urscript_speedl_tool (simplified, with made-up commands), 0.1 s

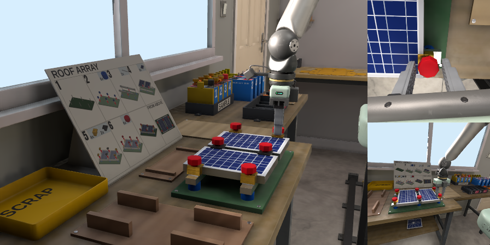R 257 292 1036, 0 100 0, 30 0 95, 40. Base. Camera 1197, 0 26 97, 100 1 0

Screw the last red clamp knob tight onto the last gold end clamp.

speedl(in_tool([0.001, 0.001, 0.000, 0.07, -0.04, -0.04]), a=5)
rq_move(255)
set_base([0.000, 0.000, 0.00])
